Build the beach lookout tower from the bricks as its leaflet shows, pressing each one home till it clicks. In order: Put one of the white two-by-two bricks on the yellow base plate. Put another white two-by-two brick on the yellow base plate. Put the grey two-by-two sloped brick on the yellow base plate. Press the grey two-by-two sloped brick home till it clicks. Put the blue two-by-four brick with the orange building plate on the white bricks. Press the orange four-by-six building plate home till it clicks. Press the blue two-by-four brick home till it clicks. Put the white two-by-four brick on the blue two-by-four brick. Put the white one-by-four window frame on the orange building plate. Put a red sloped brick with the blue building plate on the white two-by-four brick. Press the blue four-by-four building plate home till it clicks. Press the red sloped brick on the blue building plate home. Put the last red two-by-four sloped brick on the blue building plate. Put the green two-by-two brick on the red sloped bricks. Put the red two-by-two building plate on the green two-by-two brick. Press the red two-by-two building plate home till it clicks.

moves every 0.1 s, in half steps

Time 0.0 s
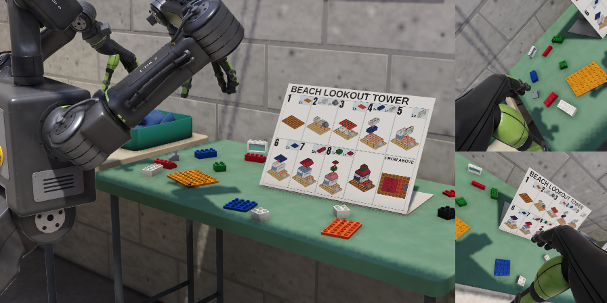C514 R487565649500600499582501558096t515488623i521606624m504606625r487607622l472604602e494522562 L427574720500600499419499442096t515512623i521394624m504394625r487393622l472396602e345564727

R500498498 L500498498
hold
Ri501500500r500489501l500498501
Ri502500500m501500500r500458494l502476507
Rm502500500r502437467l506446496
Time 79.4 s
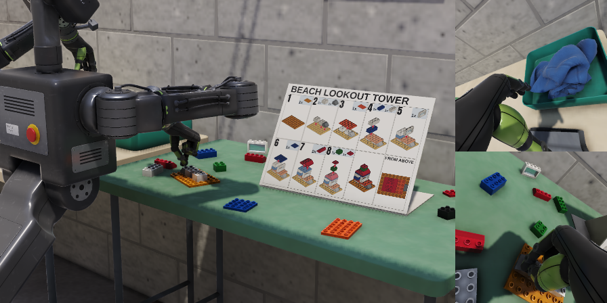C514 R468630722499600501586500550000t512550618i522544623m506545563r490543556l478542551e507572662 L384577799500600500471500404096t515512623i521394624m504394625r487393622l472396602e314567757

R500496498t503502499i500495498r500501499
R502494498t502493502i498504502m500501498r500501498l500501498
R500490498t501485505i496513505m500499512r500497510l501497509
R500486498t501486505l501497509
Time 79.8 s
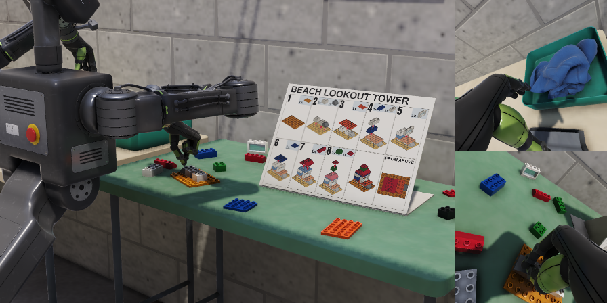C514 R468629722499600501586500550000t512541620i520551626m507543569r490541561l479540555e507572662 L384577800500600500471500404096t515512623i521394624m504394625r487393622l472396602e314567757

R500484498t502488503
R500488498t501496501i499501500
Rt501498501i499499500
Rt501495501i499497499
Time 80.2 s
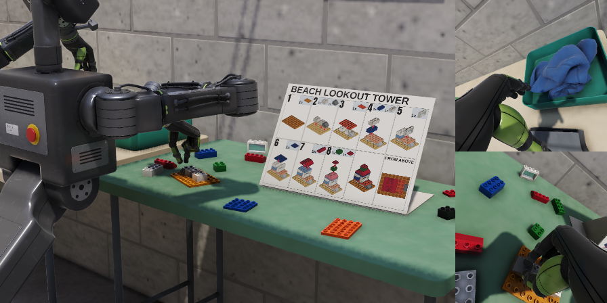C514 R468627722499600501586500550001t514533623i519555627m506544574r490540566l479539559e507571662 L384577799500600500471500404096t515512623i521394624m504394625r487393622l472396602e314567757

Rt501502499i500490497m500500498r500500499l500500499
Rt502510497i502485494m500500497r500500497l500500497
R501496496t502516495i502485493m500500497l501500497
Rt500498502i497507502m500500502r500500501l500500502
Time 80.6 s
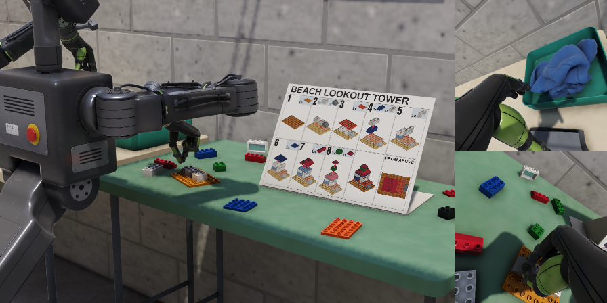C514 R468627722499600501586500550000t513536622i518545623m506544572r490540563l479539557e507571662 L384577800500600500471500404096t515512623i521394624m504394625r487393622l472396602e314567757

R500494498r500500503l500500503
R500494498t501499501i500506502
R500494498t500503501i500502501
Rt500504500
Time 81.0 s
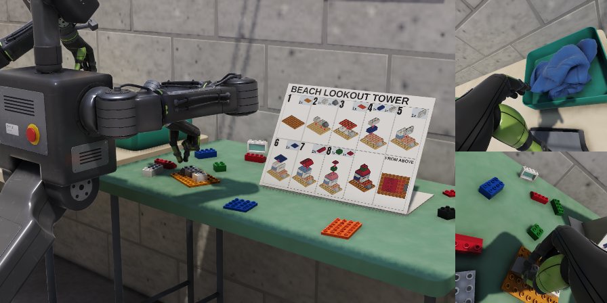C514 R468626722499600501586500550000t514535624i517553626m506544575r490540566l479539560e507570662 L384577800500600500471500404096t515512623i521394624m504394625r487393622l472396602e314567757

Ri500499500
Rt501504500
hold
Rt501501501i499503501m500500501
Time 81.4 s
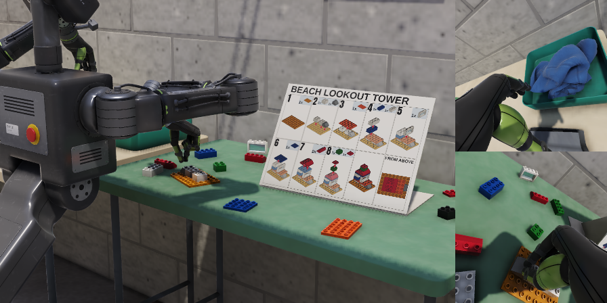C514 R468626722499600501586500550000t515539624i517552626m506544575r490540566l479539560e507570662 L384577800500600500471500404096t515512623i521394624m504394625r487393622l472396602e314567757

Rt500489503i499513503m499501513
Rt500469503i502535502m498515535
Rt500460500i504541500m499544546
Rt501468497i505534497m501552533
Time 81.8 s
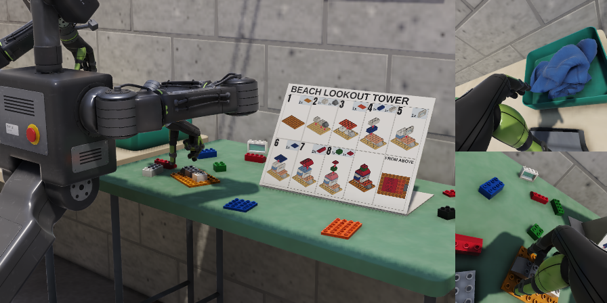C514 R468626722499600501586500550060t515505627i519587629m505572620r490540566l479539560e507570662 L384577800500600500471500404096t515512623i521394624m504394625r487393622l472396602e314567757

Rt501477495i505519497m502540512
Rt500487497i504513497m501522501
Ri502510497m500512500
Rm500506500
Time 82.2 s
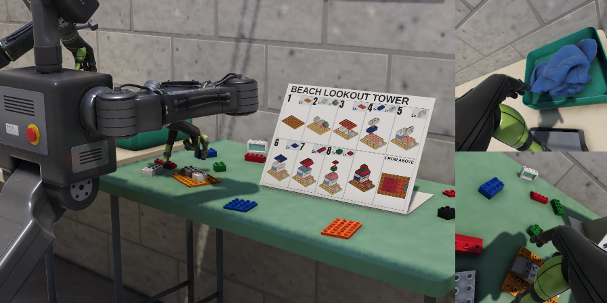C514 R468626722499600501586500550096t515488623i523603625m506605625r490540566l479539560e507570662 L384577800500600500471500404096t515512623i521394624m504394625r487393622l472396602e314567757

R500498500t500505501i500496500m500493500
R504498513500498500500t500516501i500489500m500488500
R508496528500494500500t500515501m500488500
R512496540500484500500t500512500i500494498m500488500
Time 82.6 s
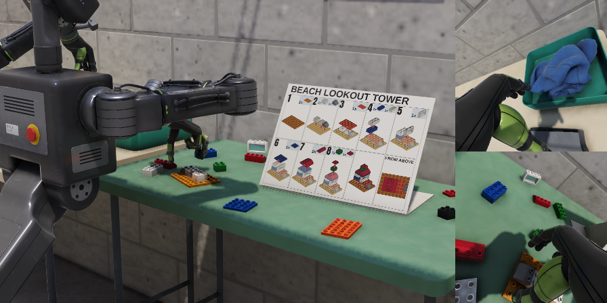C514 R469626727499600501585501553074t515503624i523592626m506593625r490540566l479539560e507570663 L384577800500600500471500404096t515512623i521394624m504394625r487393622l472396602e314567757

R515496547502474500500t500512500i500491499m500488500
R513496543502468498500t500506500i500488500m500488500e503492494
R510496536502464498500t500505500i500494500m500495500e508490487
R509496532500464500500t500504500i500495500m500496500
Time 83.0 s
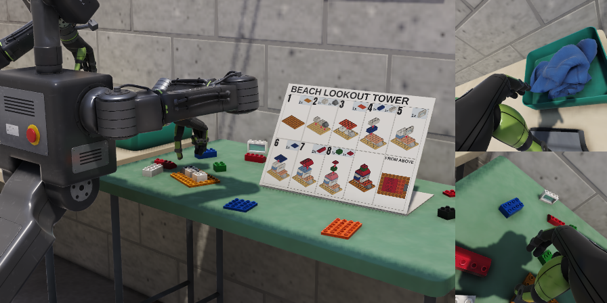C514 R472626736499600501569500573055t515511624i523582625m506581625r490540566l479539560e507569661 L384577800500600500471500404096t515512623i521394624m504394625r487393622l472396602e314567757

R509496530500464500500t499500500i500499500m500499500
R510496528502464498500t500504500i500497500m500496499r500500499l500500499
R510498528502464498500t500502500i500499500m500499500r500500499l501500500
R509498530502464500500t501506500i500497500m500497500l500500499
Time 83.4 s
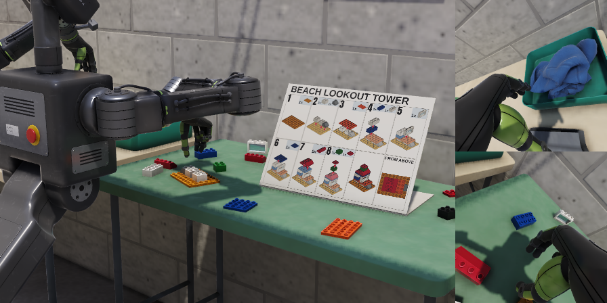C514 R473626743499600500547500588049t515515624i523579625m506578625r490540566l479539559e509569659 L384577799500600500471500404096t515512623i521394624m504394625r487393622l472396602e314567757

R509498530502464500500t501500500i501500500m500501500r500500501l501500500
R510498528500464500500t500499500e500498500
R508498528500464500500i500501500e497498506
R507496530502464500500e497500506 Le496496497
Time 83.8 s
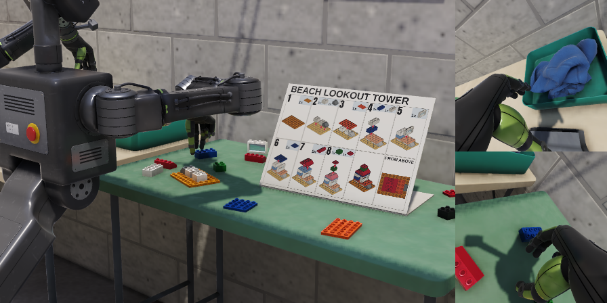C514 R475626750499600500521500598049t515515624i524579625m506579625r490540566l479539559e509570659 L384577800500600500471500404096t515512623i521394624m504394625r487393622l472396602e313566757

R507498530502466500500
R510498528500466498500
R509496530500464498500
R507498530502464500500
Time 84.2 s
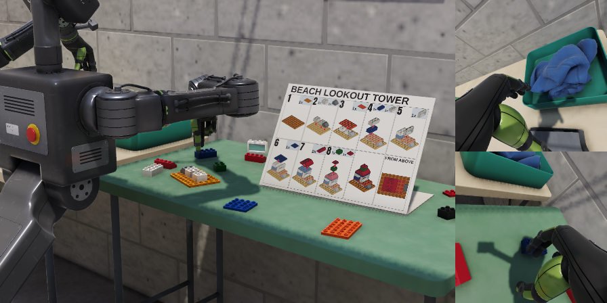C514 R477626757499600500495500600049t515515624i523579625m506579625r490540566l479539559e508571661 L384577800500600500471500404096t515512623i521394624m504394625r487393622l472396602e313566756

R509498530502464500500
R509498530500464498500
R509498532500464498500
R512500538502464498500
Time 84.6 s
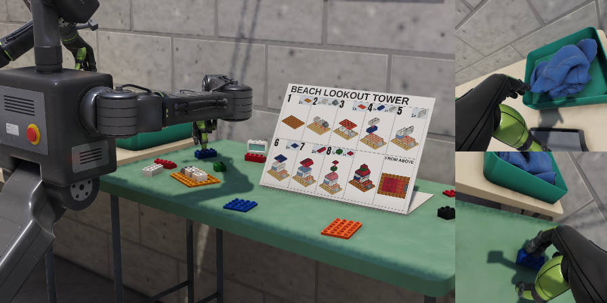C514 R479626764500600499469500595049t515515624i523579625m506579625r490540566l479539559e504575667 L384577800500600500471500404096t515512623i521394624m504394625r487393622l472396602e313566756

R513504543502466498500
R511508542502476500500
R510512536500486500500
R507508519
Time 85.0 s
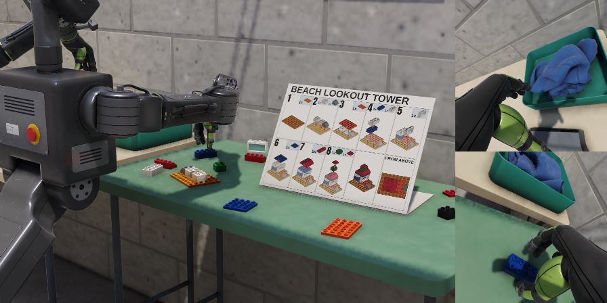C514 R481628773499600499454500589049t515515624i523579625m506579625r490540566l479539559e494579677 L384577800500600500471500404096t515512623i521394624m504394625r487393622l472396602e313566756

R503502505
R502498498502500498500
hold
Rt500501500
